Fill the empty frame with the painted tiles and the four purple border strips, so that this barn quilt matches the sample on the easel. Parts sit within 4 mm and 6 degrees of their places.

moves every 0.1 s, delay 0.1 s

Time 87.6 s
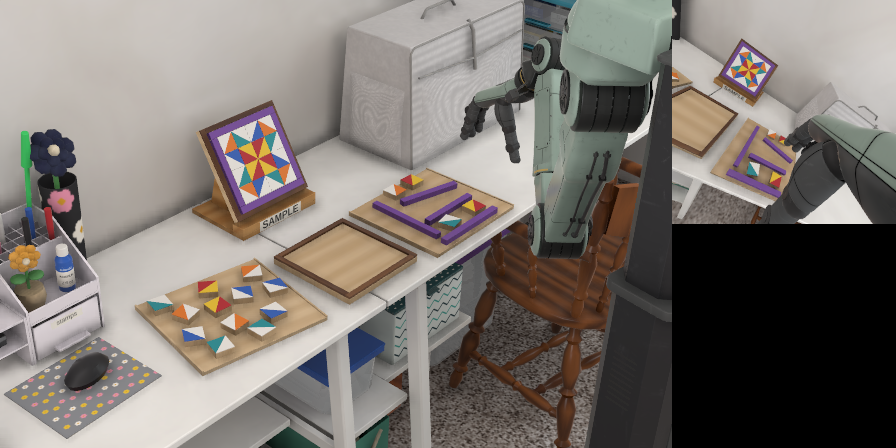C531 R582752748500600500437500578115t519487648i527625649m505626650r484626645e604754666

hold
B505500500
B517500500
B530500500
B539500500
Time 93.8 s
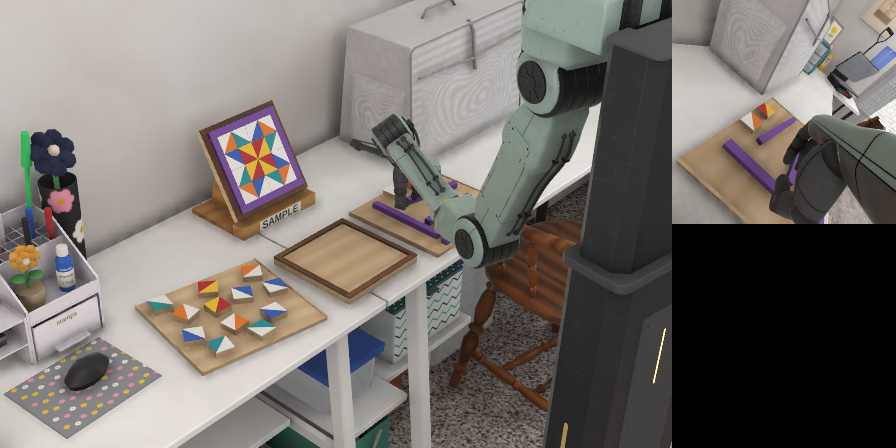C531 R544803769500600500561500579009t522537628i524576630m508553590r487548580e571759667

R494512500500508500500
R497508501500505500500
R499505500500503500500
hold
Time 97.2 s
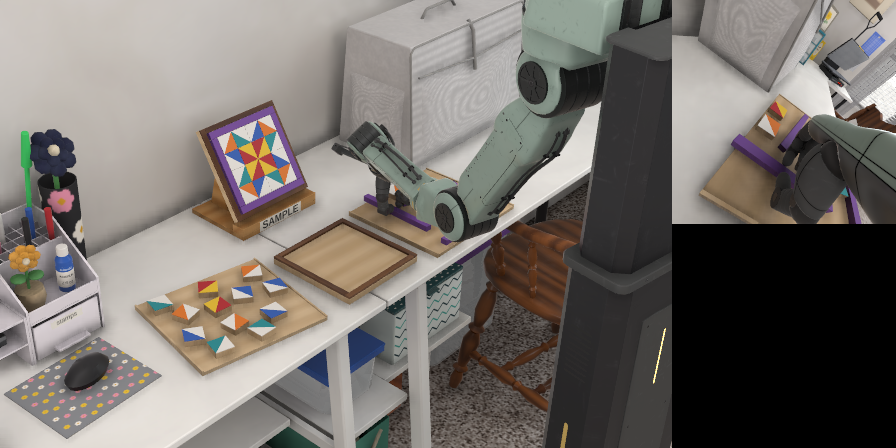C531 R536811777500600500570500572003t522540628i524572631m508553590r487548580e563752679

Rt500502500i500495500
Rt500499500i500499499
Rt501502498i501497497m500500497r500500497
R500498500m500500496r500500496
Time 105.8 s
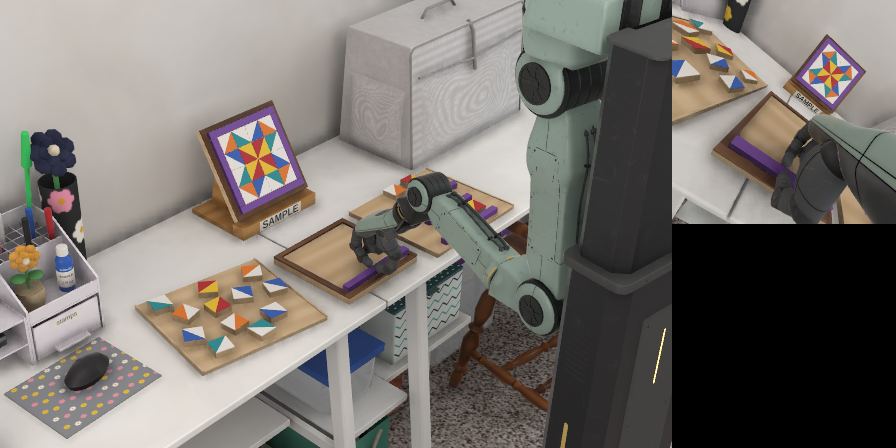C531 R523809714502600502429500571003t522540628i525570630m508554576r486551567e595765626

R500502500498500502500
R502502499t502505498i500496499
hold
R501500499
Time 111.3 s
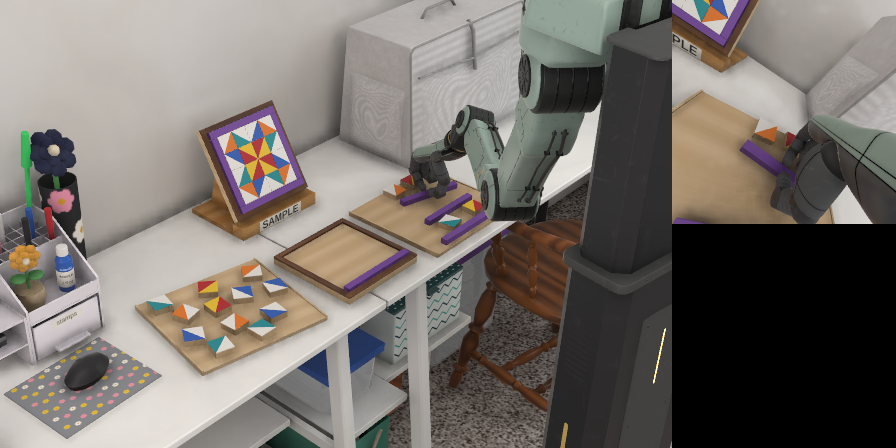C531 R556812798500600500444500583002t522541629i524571631m508552589r487549580e585749690

Rt500498500i500499500
Rt500500499i500498498m500500498r500500498
Rt500502498i500497497m500499496r500500496
hold
R500494500t501505499i501496499m500500496r500500497
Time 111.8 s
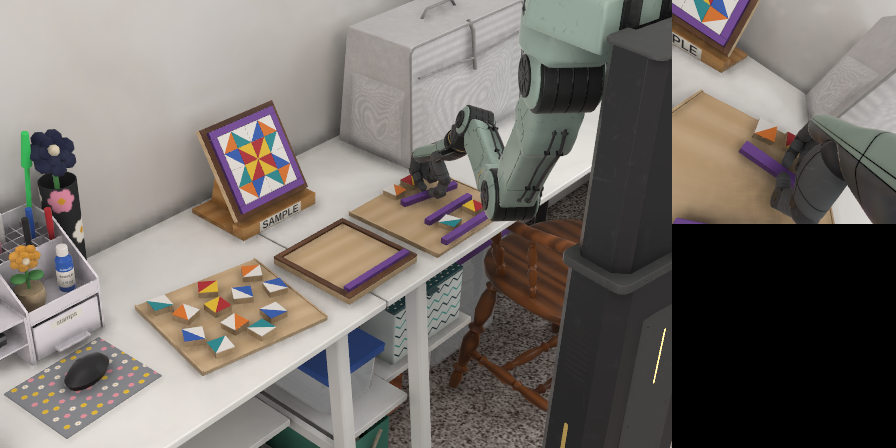C531 R556812798500600500444500583002t522540628i524570630m508552587r487549577e585749690

R499486500m500500496r500500497
R498478498500499500500m500500496r500500497
R496472494500497500500t500505498i500495498m500500496r500501497
R491474487499492500500m500500496r500501497
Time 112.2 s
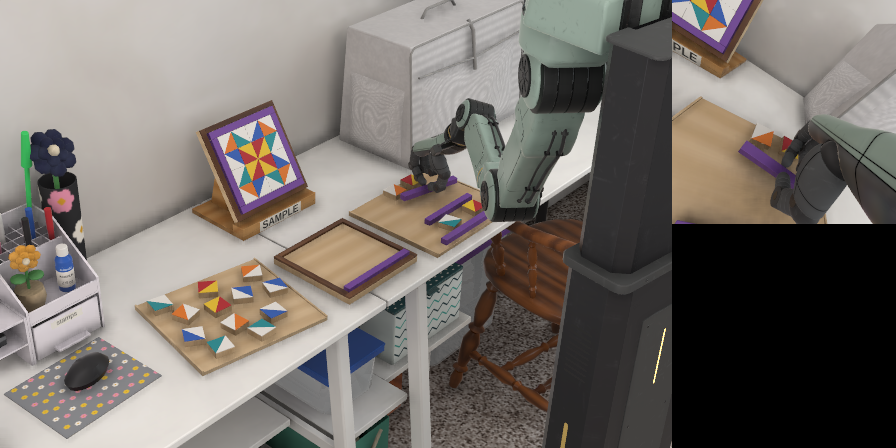C531 R556805797500600501443500582002t522540629i525570631m508552582r487549573e584750689

R484480479499487500500
R475487468499481500500i501495498m500501497r500501497
R469492460500476500500
R465497455499473500500
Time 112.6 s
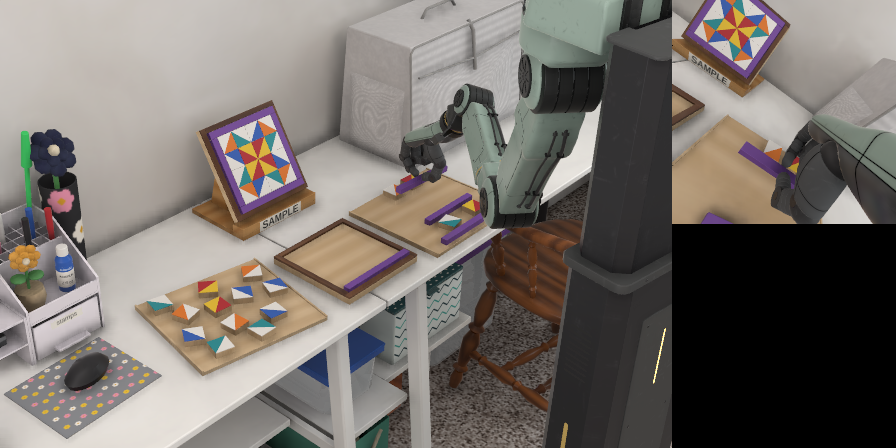C531 R549797788500600500429500570002t522540629i524570631m508552578r487550570e583752686

R464499453499471500500m500501499r500501498
R463501452499470501500
R463501452499470501500
R463501452499471500500
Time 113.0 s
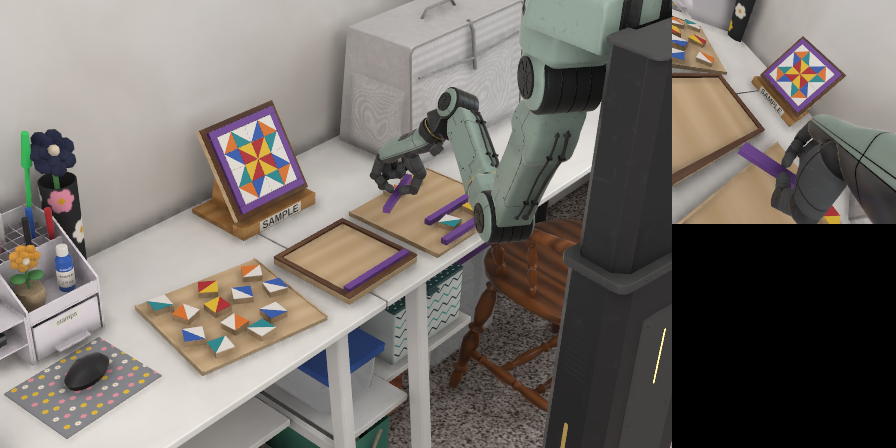C531 R532796765500600501404500529003t522540629i524570631m508554576r486551567e579756678

R463500452498471500500
R462500451498470500500
R462501452499471501500
R463504452499471501500
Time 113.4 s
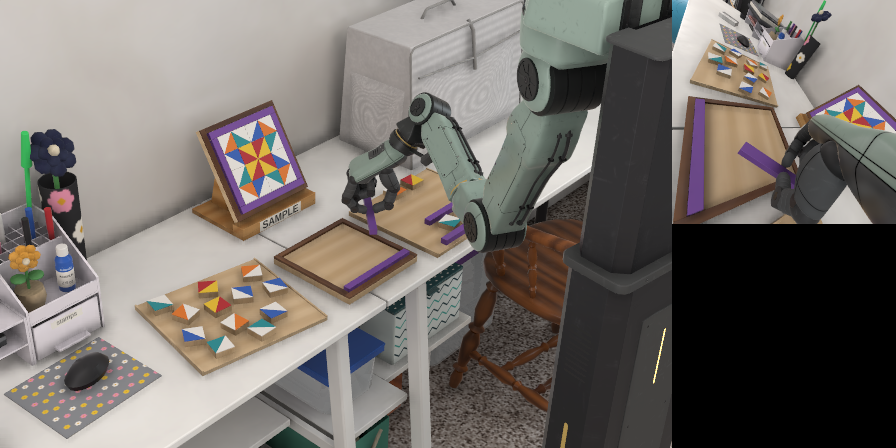C531 R518796747501600501400501491003t522540629i524570631m508554576r487551567e575756675

R463506452499471500500
R464509454499472500500
R466512457498474500500
R473513464498478501500
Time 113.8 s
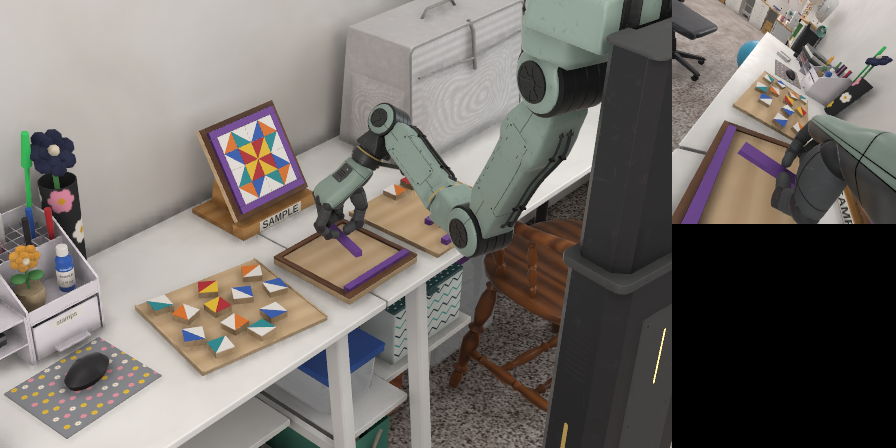C531 R500799723500600501416501446003t522540629i524570631m508554576r487551567e566756671

R480513474499484501500
R488510484499490501500
R494506492500495500500
R497503497
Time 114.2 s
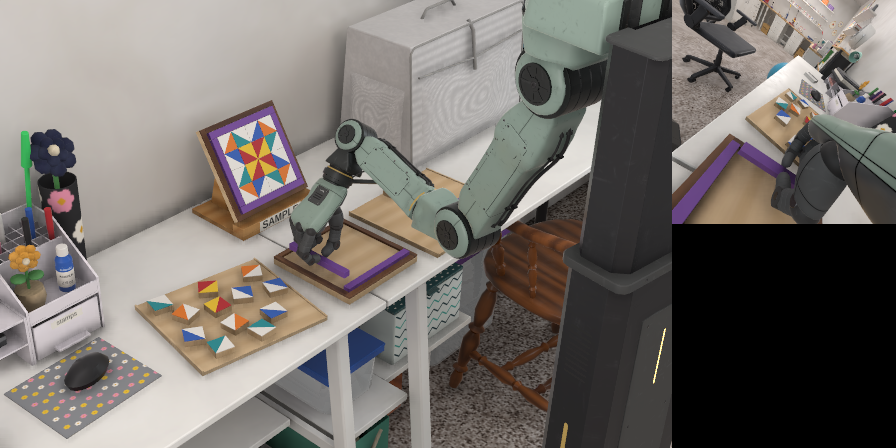C531 R493804714500600500429500429003t522540629i524570631m508554576r487551567e562755671

R499501499499500501500
hold
hold
hold
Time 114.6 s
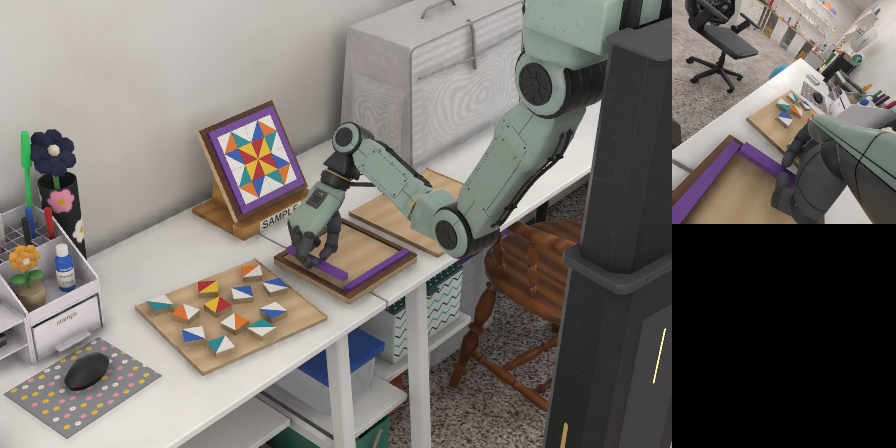C531 R493805713500600500430499429003t522540629i524570631m508554576r487551567e562755670

R500501500
R500503500501501500500
R501505500
R501505499
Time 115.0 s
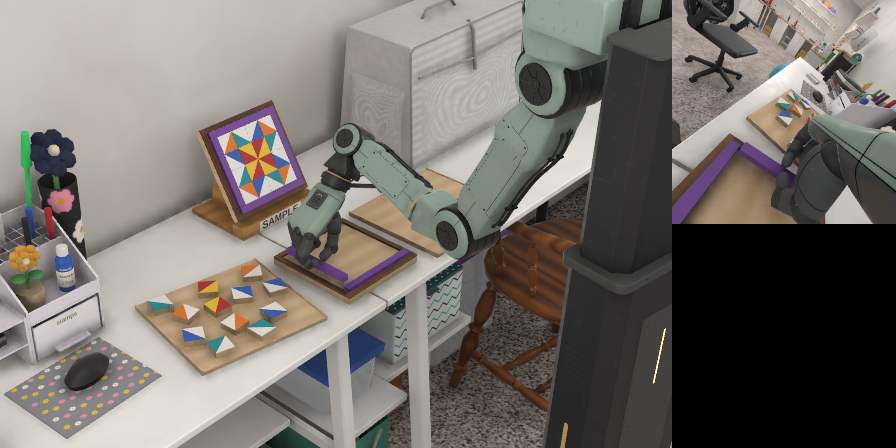C531 R493805713500600500429500429003t522540629i524570631m508554576r487551567e562756670

R500506499
R500506500
R500505500
R500505500
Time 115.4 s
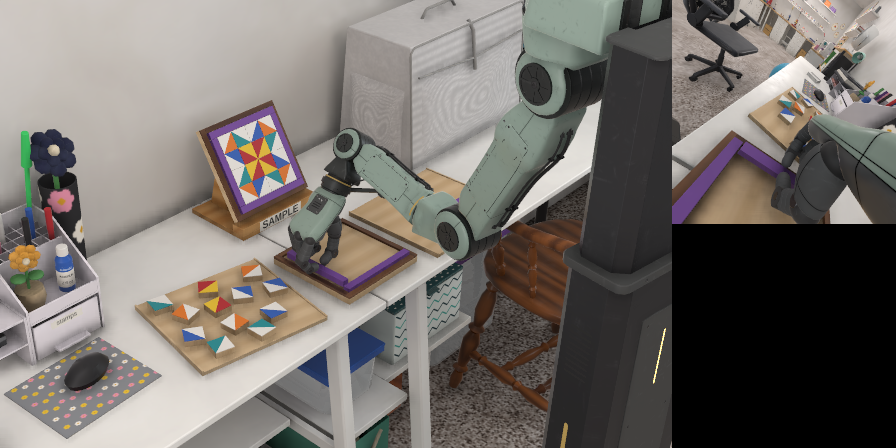C531 R493808713500600500429500429003t522540629i524570631m508554576r487551567e563756670

R500505499
R501503497
R501501497
hold
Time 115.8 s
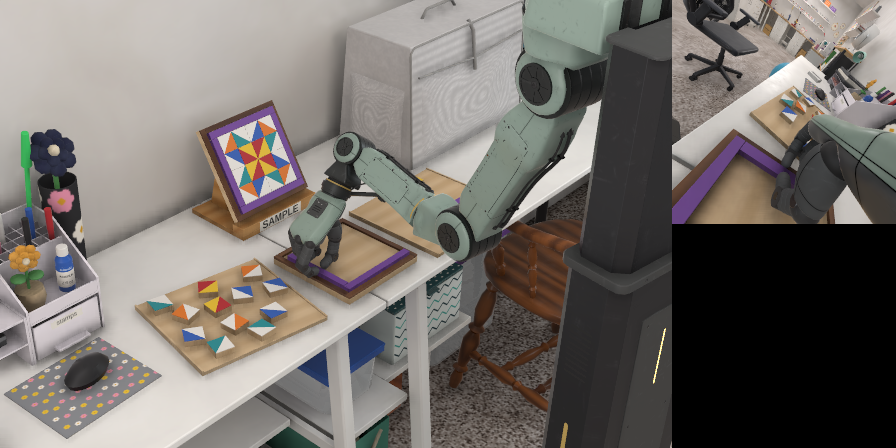C531 R493810712500600500429500429003t522540629i524570631m508554576r487551567e563756669

hold
Rt502504498i501496498
Rt500502499i500498499
R500499499t500499500i500501500
hold
Rt500499500
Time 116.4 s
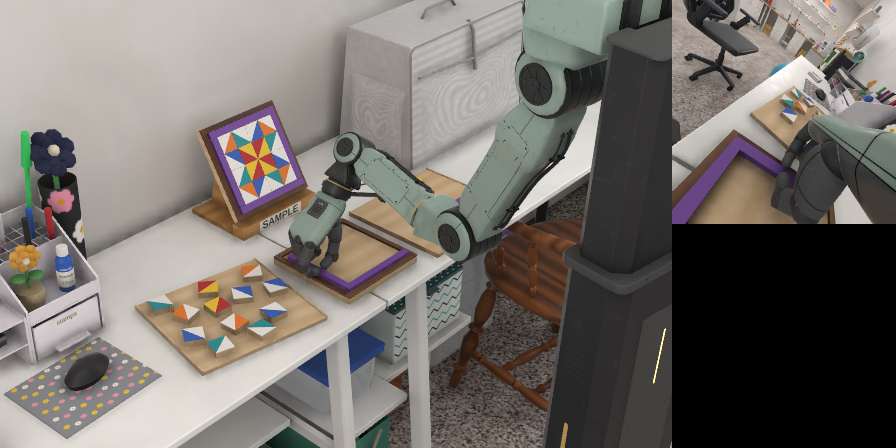C531 R493810712499600500429500429003t522540629i524570631m508554576r487551567e563756669

Rt500498500i500503500m500500501r500499501
Rt500495500i499506500m500499506r500498506
Rt501492500i499509499m500498509r500499507
Rt500490500i498510499m500499509r500500508
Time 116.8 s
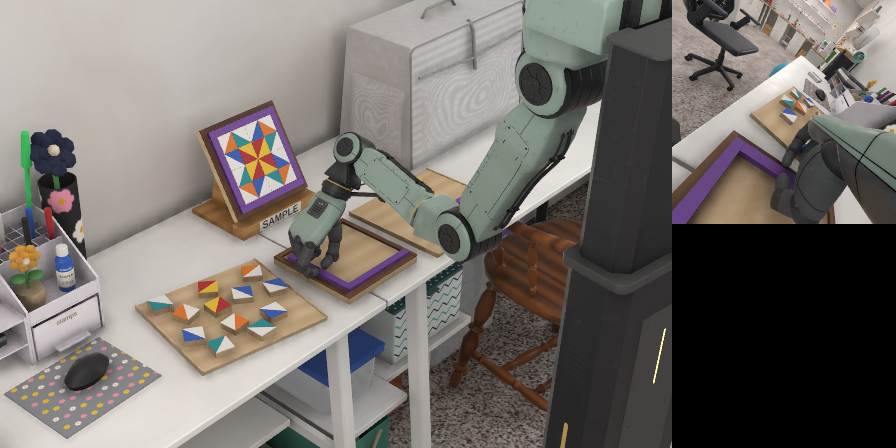C531 R493810712500600500429500429007t522537629i524573631m508553578r487550569e563756669

Rt500490500i498510499m500500507r500499506
Rt500493501i499508500r500499505
Rt500497500r500499503
Rm499500501
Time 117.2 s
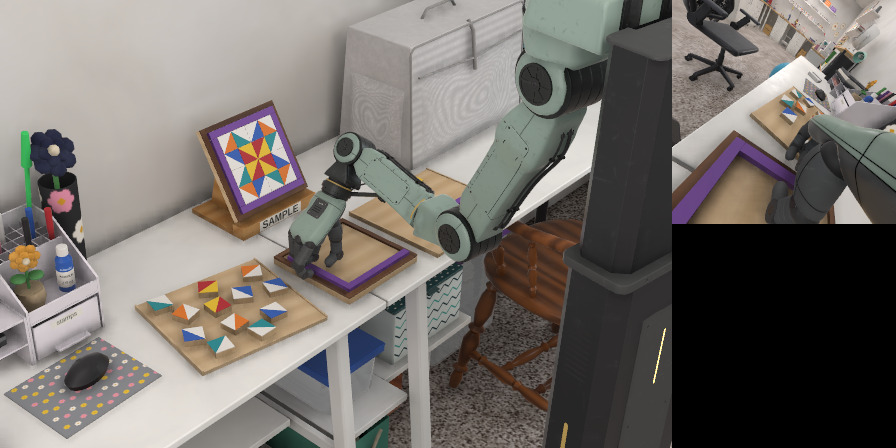C531 R493810712500600500429500429025t522525629i522587630m508552588r487549579e563756669

hold
Rm500500501
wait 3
R500499500
R500496500
R500493500
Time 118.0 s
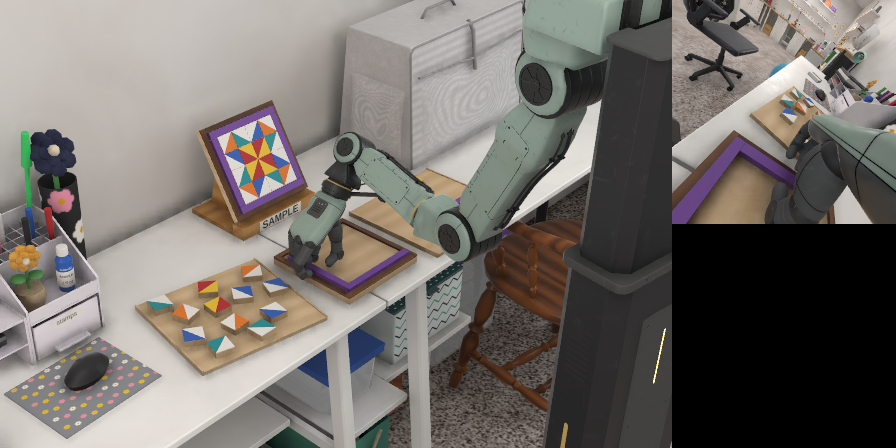C531 R493809712500600500429500429026t522525629i522587630m508552590r487549579e563756669

R495491500500503500500
R487489501500506500500
R468491502500515500500
R448495502500525500500
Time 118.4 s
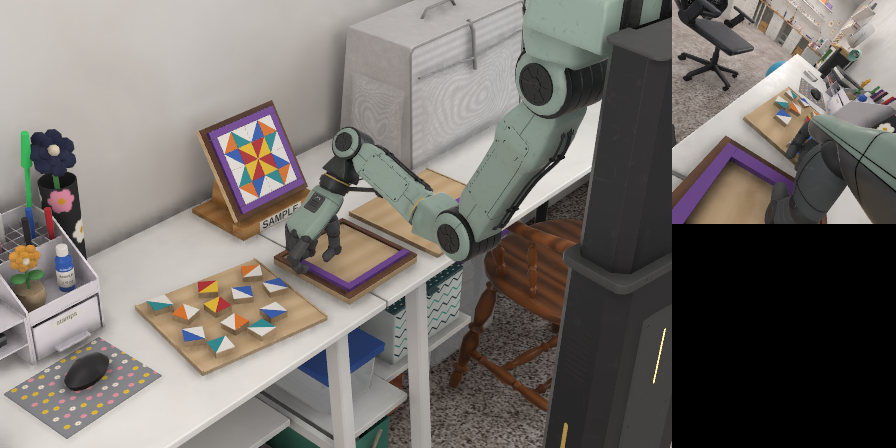C531 R489805712500600501424500435026t522525629i522587630m508552590r487549579e561756669

R437501501500530500500
R435505502500531500500
R452508501500523501500
R473508501501513502500
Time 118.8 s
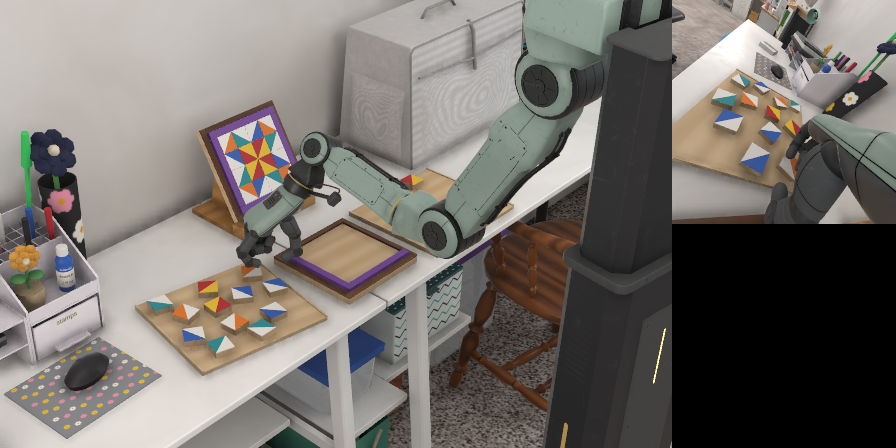C531 R462806712502600499404501472026t522525629i522588630m508552590r487549579e552753668

R489506500501506502500
hold
R500500500
hold
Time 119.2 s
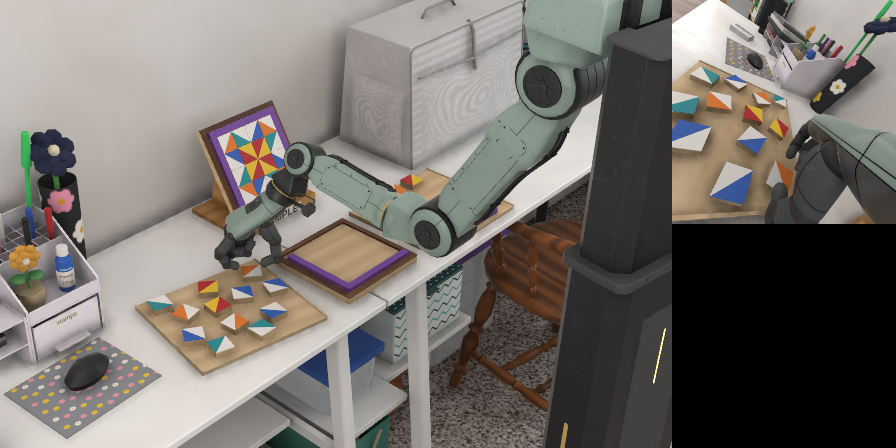C531 R458808712500600500402500480026t522525629i522588630m508552590r487549579e551753668

hold
R501505501
R502509501
R501510500
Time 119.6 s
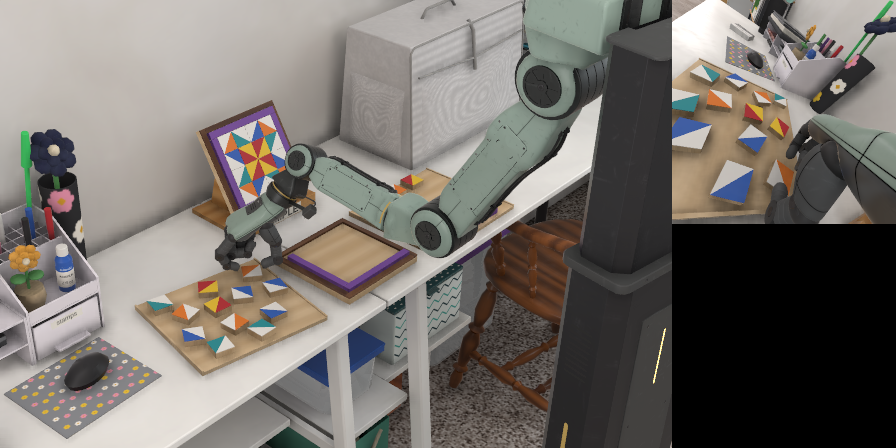C531 R458810713500600500402500480026t522525629i522588630m508552590r487549579e552753667

R500508500
R500504500
hold
hold
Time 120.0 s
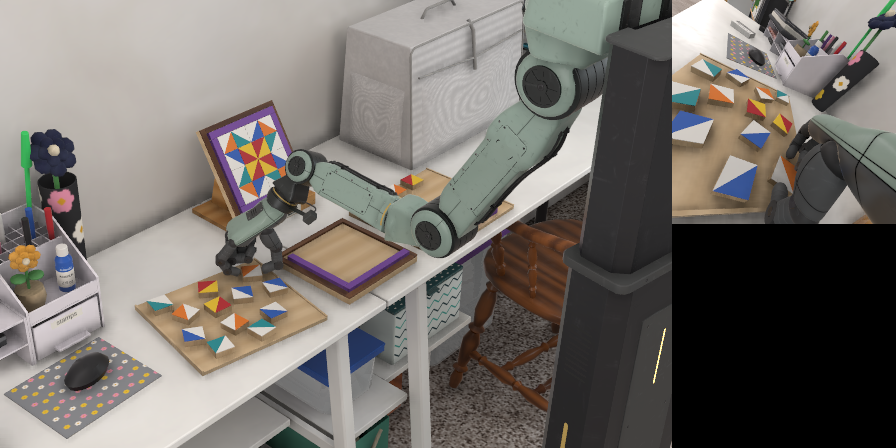C531 R458812713500600500402500480026t522525629i522588630m508552590r487549579e552753667

Rt500504500i500497500
Rt500505500i500495500
hold
Rt500503500i500495500
Rt500497500i500499500
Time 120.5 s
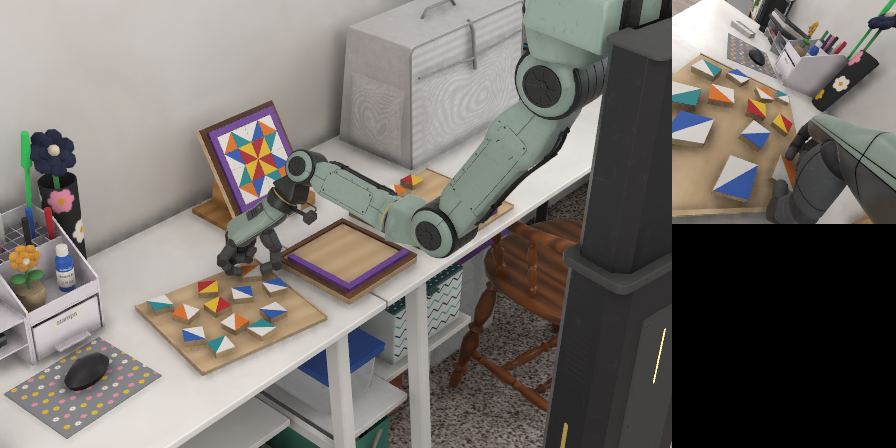C531 R458812713500600500402500480020t522529629i523583630m508552590r487549579e552753667

Rt500500499i500498499m500500499r500500499
Rt501503498i501497498m500499496r500500496
Ri501496499
R500497500t501504499i501495499m500500496r500500496
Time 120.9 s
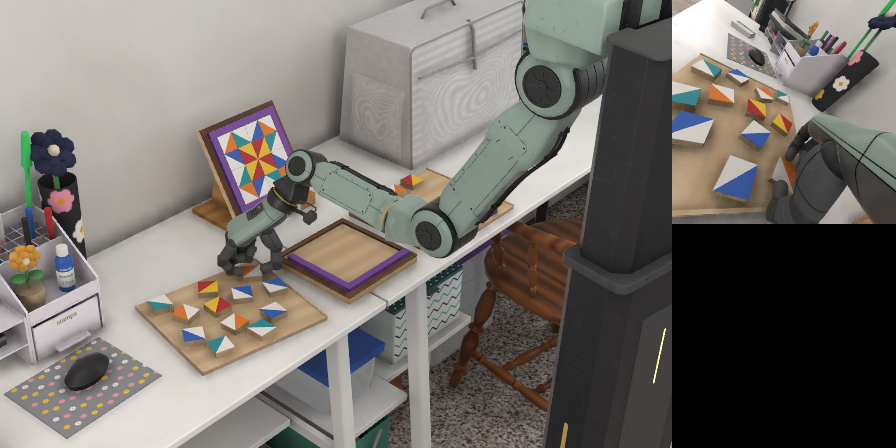C531 R458812713500600500402500480019t522529629i523582630m508552587r487549577e552753667

R500491500t500504499m500500496r500500497
R501485500m500500496r500500497
R503480500500502500500m500500496r500501497
R511480499500506500500
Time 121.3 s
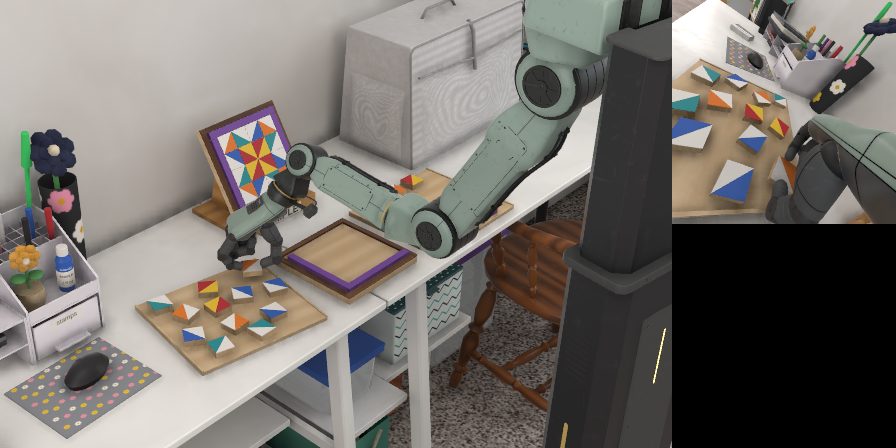C531 R458807713500600500402500481019t523529629i523582631m508552582r487549573e552753667

R520483498500511500500m500500496r500501497
R531488496500517500500
R542493495500522499500m500501497r500501497
R549497494500526499500
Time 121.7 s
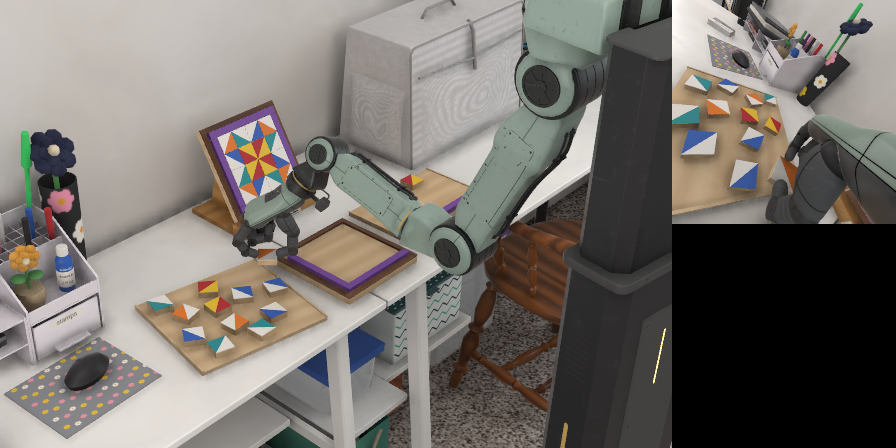C531 R472800711500600500400500506019t523529629i523582631m508552578r487550569e564760657

R553499494500529500500
R555503494500530500500m500502499r500501499
R554506494500529499500
R547508494500526499500
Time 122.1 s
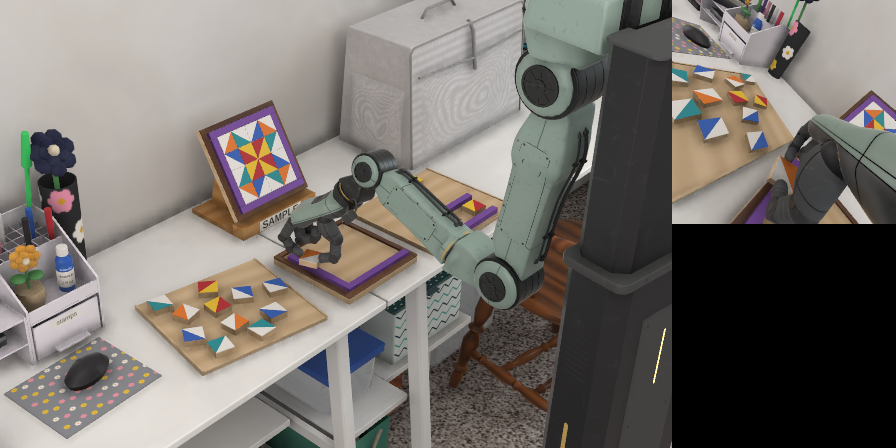C531 R493801709499600500410499543020t523529629i523582631m508554576r487551568e579765644

R537510496500520499500
R526510498500514499500
R515508499500508499500
R506505499500504499500
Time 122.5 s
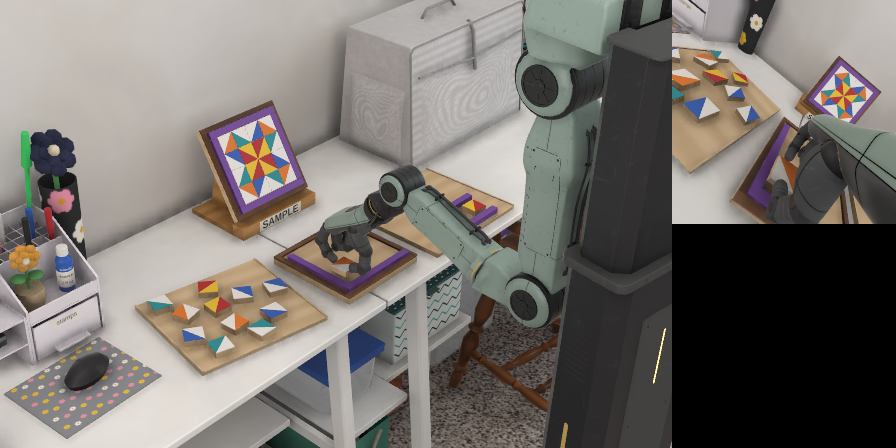C531 R508804708500600500426500567020t523529629i523582631m508554576r487552567e592766631

hold
hold
R500500500
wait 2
R500501500500499500500
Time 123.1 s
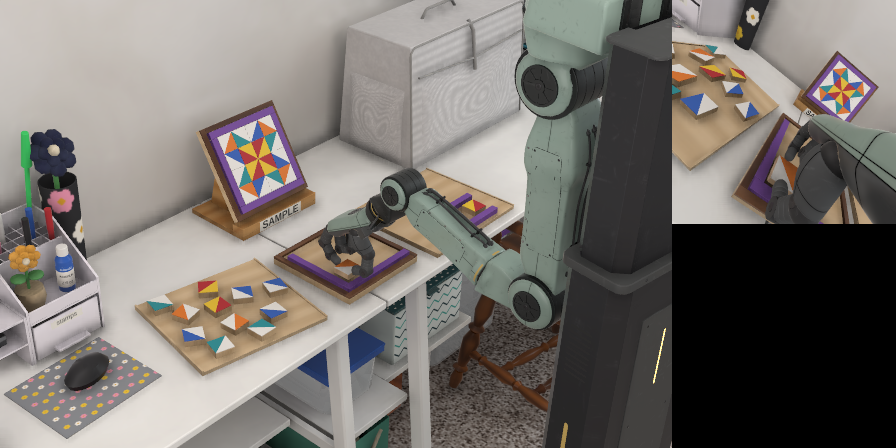C531 R508805708500600500427500568020t523529629i523582631m508554576r487552567e593766631

R500502501
R500504502500499500500
R500505501
R500505500
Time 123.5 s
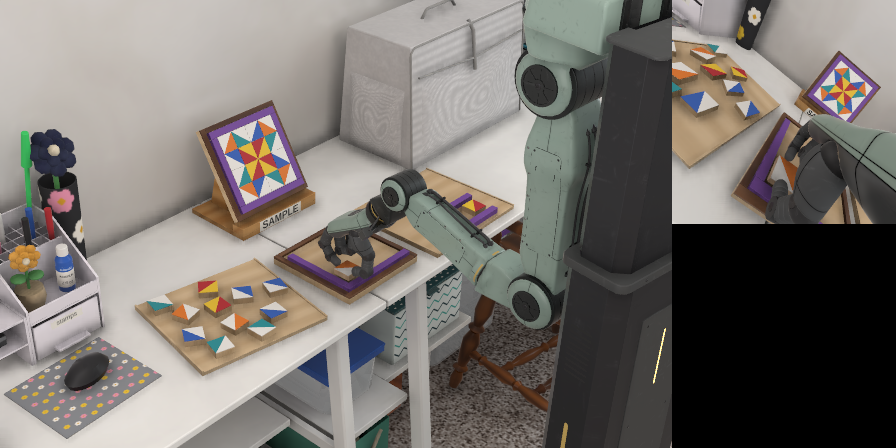C531 R508806708500600500426500567020t523529629i523582631m508554576r487552567e592766631

R500505500
R500505500
R500506500
R500505499
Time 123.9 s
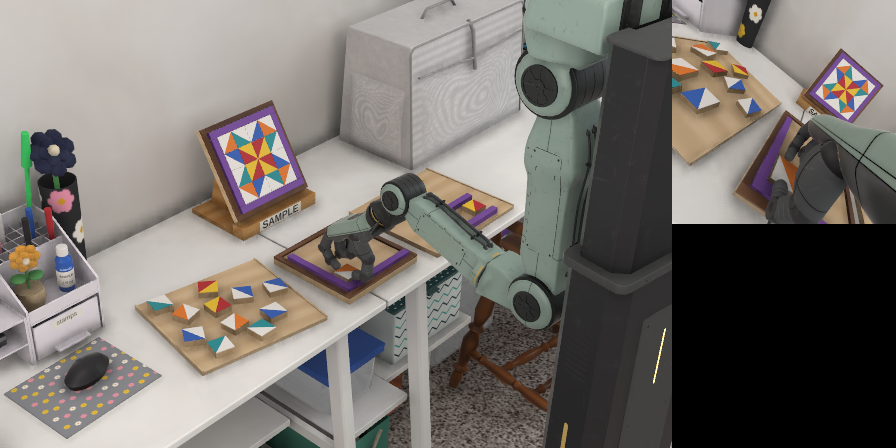C531 R508809708500600500426500567020t523529629i523582631m508554576r487552567e593766631

R500502497
R500502497
hold
hold
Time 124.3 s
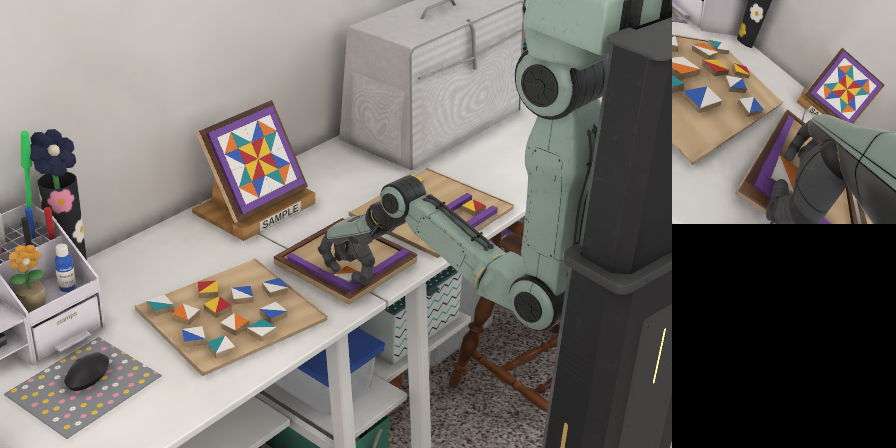C531 R508809708500600500426500567020t522529629i523583631m508554576r487552567e593766631

R500500500
hold
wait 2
Rt500502499i501495498
Rt500501499i500498499
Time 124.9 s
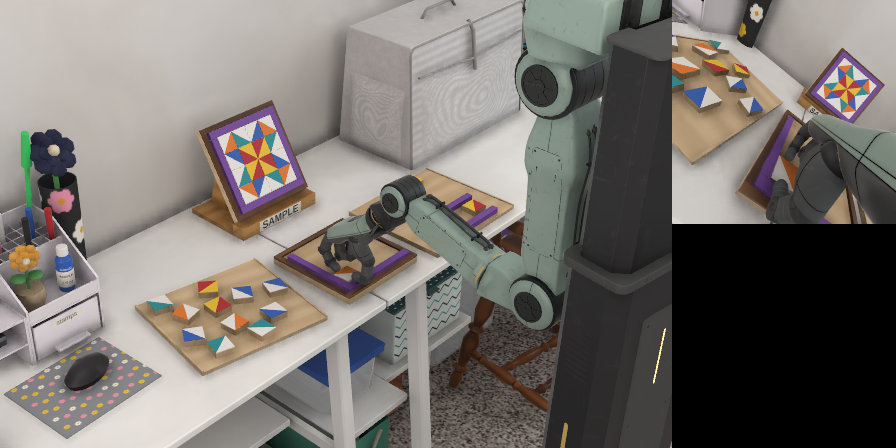C531 R508809708500600500426500567020t522529629i523582631m508554576r487552567e593766631

Rt500499500i500501500
hold
Rt500498500i500501500
Ri500502500
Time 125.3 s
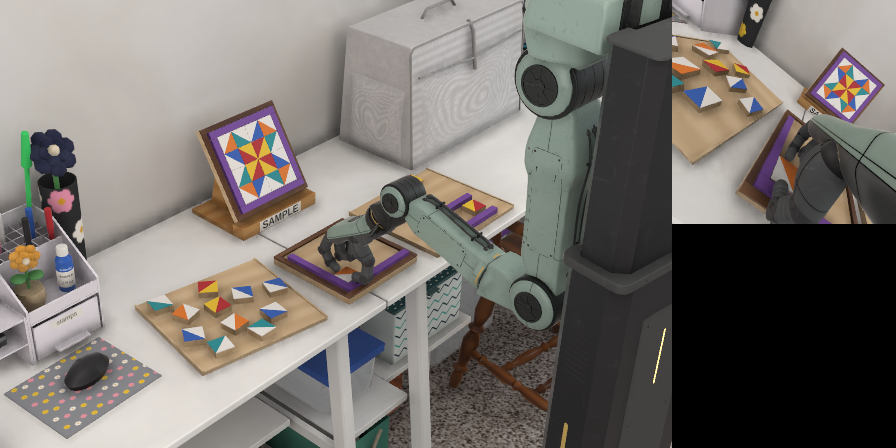C531 R508809708500600500426500567021t522529629i523583631m508554576r487552567e593766631

Rt500496500i500503500
Rt500495500i500504500
hold
hold
hold
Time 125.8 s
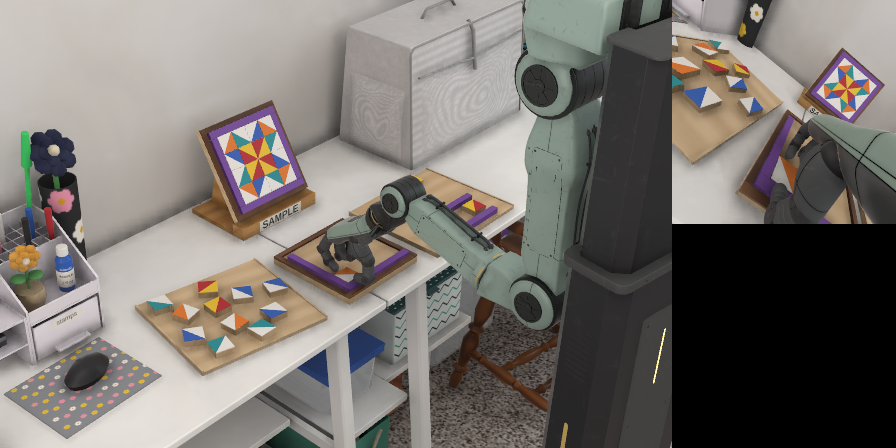C531 R508809708500600500426500567029t522523628i523587631m508554576r487552567e593766631

R500497500t500501501
R500493499
R498489499t500502500i499500500m500499505r500498504
R495487499m500498509r500499506
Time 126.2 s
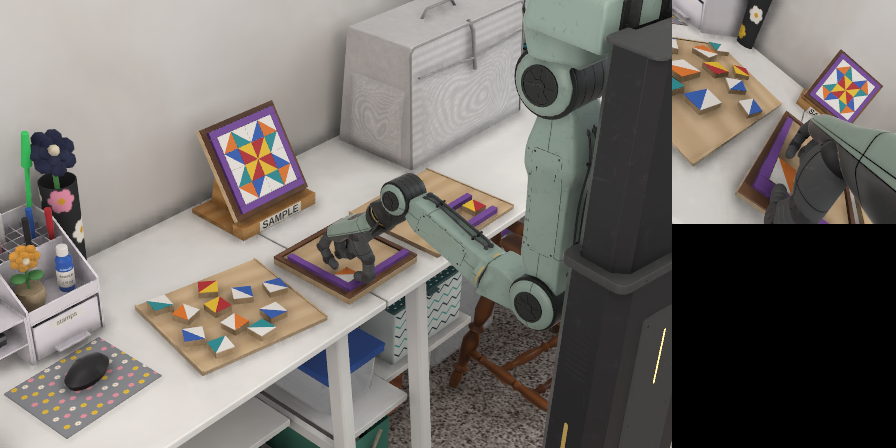C531 R508807707500600500426500567028t522524629i523588631m508554577r487551568e593766631

R485488497500501500500m500498509r500499508
R473491493500502500500m500500507r500499507
R460494490500503500500m500500505r500499506
R450496488500504500500r500499504
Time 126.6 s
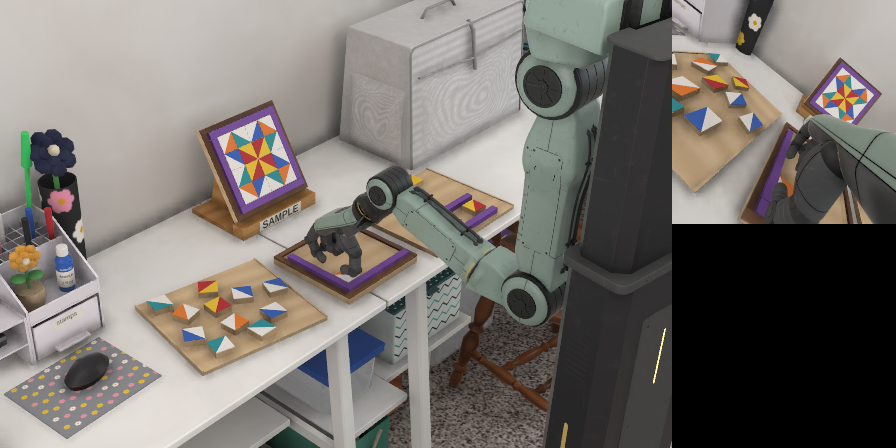C531 R499803705500600500427500568026t522525629i522588631m508553587r487549577e590766634

R443498487500504500500
R440499486500504501500
R439499485500505501500
R439499485500505501500
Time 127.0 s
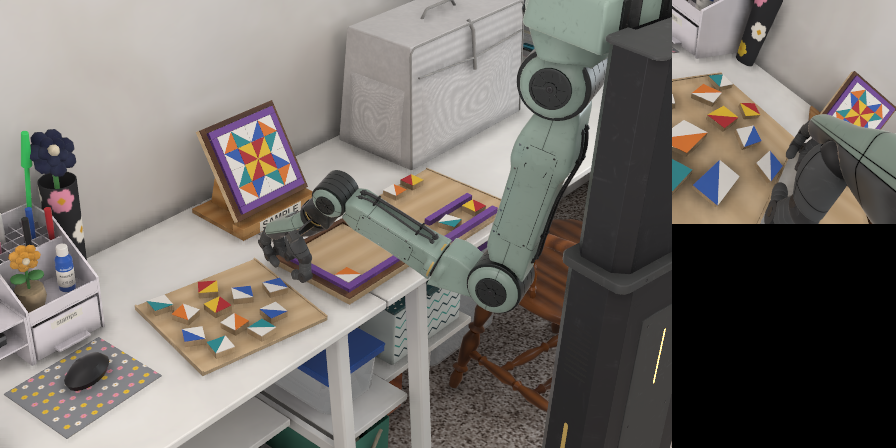C531 R474802699500600500432500573026t522525629i522588631m508552589r487549580e575765642

R440500485500504501500
R440500485500504501500
R442501486500504501500
R444502487500504501500
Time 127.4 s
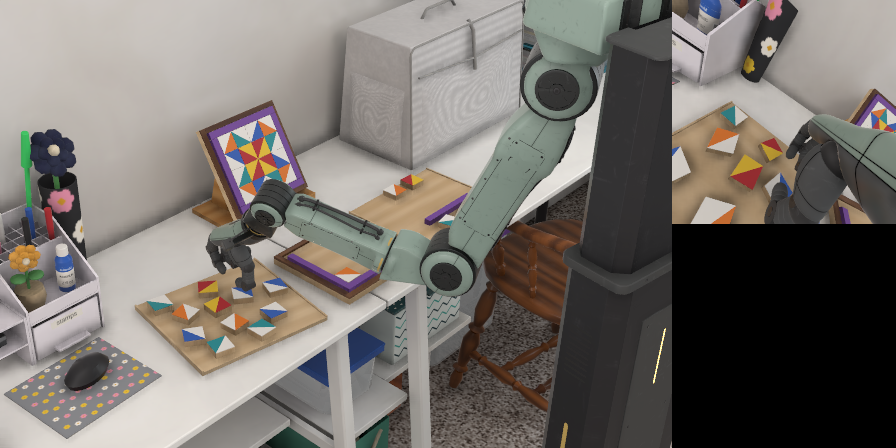C531 R444802691500600500438500578026t522525629i522588631m508552589r487549580e548756646

R449504488500504501500
R456506490500503501500
R461508491500503501500
R465508492500503501500
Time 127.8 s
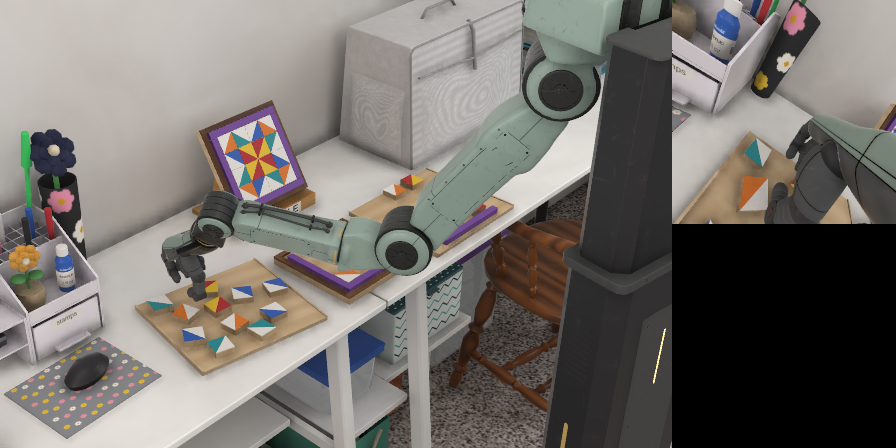C531 R423805686500600500443500582026t522525629i522588631m508552589r487549580e528745647

R470509494500502501500
R481508497
R492506499
R498503500
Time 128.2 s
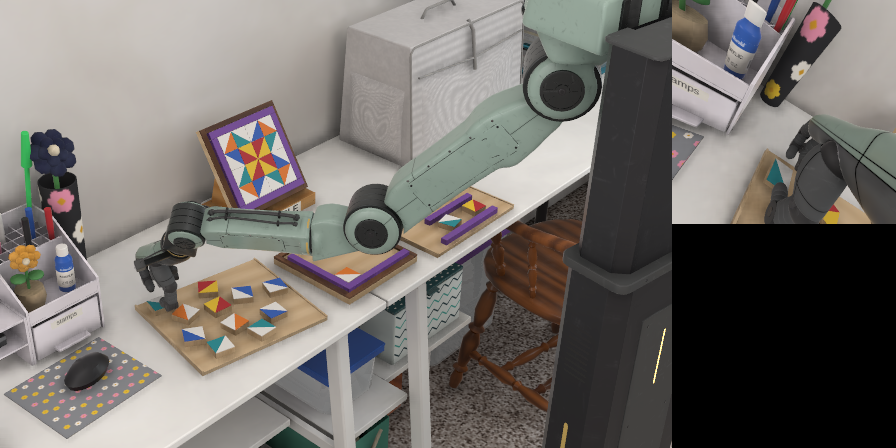C531 R414808683500600500444500583026t522525629i522588631m508552589r487549580e519737646

hold
R501500501500501500500
hold
hold
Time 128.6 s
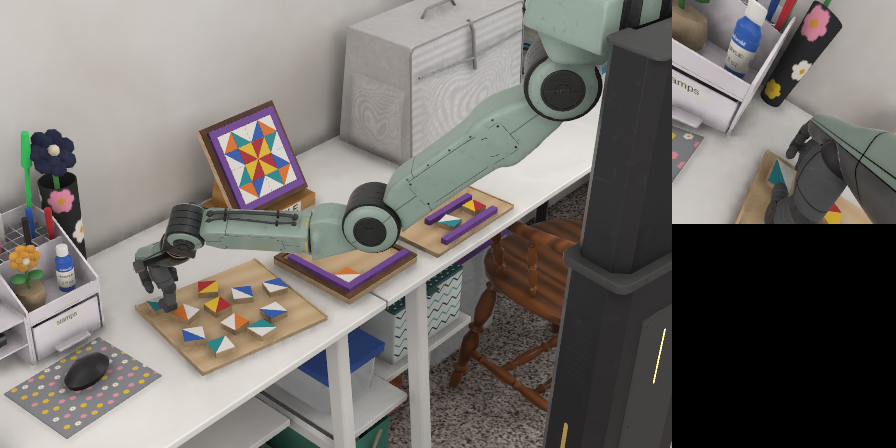C531 R414808683500600500445500583026t522525629i522588631m508552589r487549580e518736647

R501502502
R501504503
R501506502
R500508500
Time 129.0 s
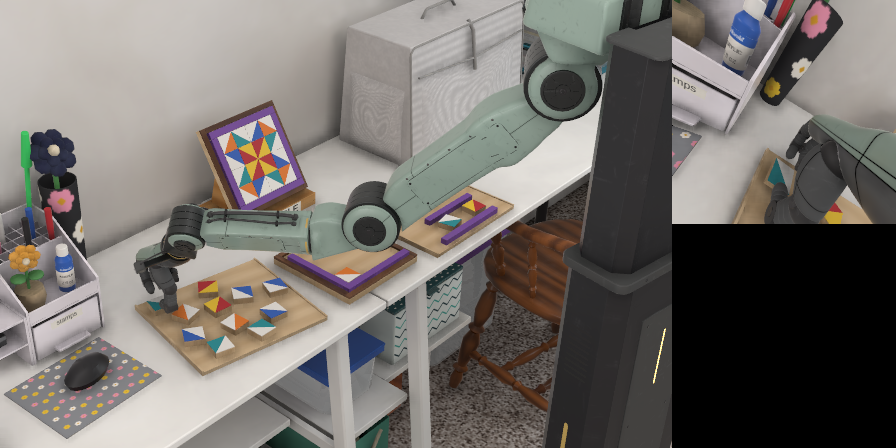C531 R414810684500600500445500583026t522525629i522588631m508552589r487549580e518736647

R500507500
R500505500
hold
hold
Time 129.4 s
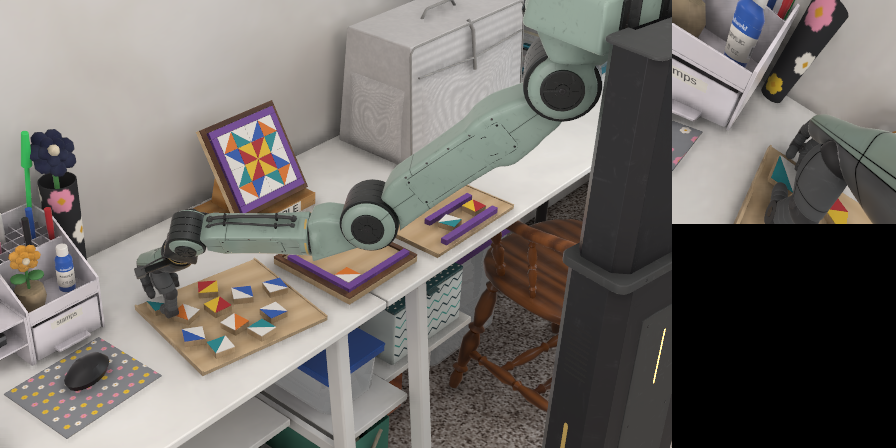C531 R414812684500600500445500583026t522525629i522588631m508552589r487549580e517735647

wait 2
Rt500504500i500496500
Rt500505500i501494500
hold
Rt500503500i501494500
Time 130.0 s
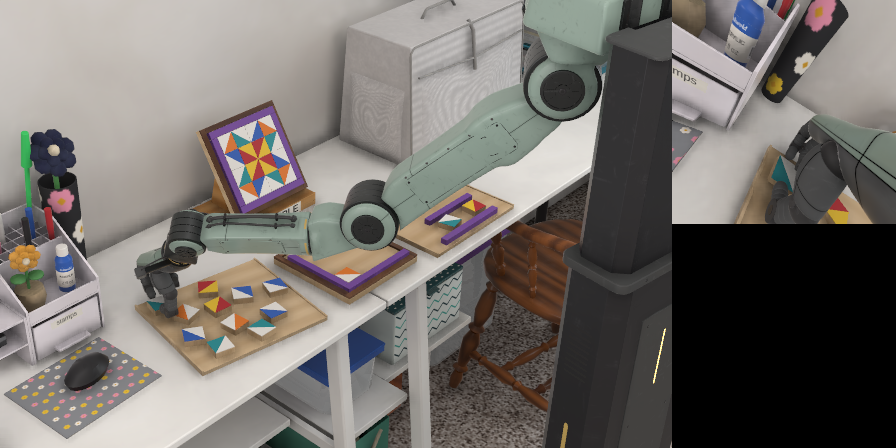C531 R414812684500600500445500583020t522528629i523583631m508552589r487549580e517735647

Rt500499499i500498499
Rt500501499i500497498m500500498r500500498
Rt501503499i501497498m500500496r500500496
Rt501504499
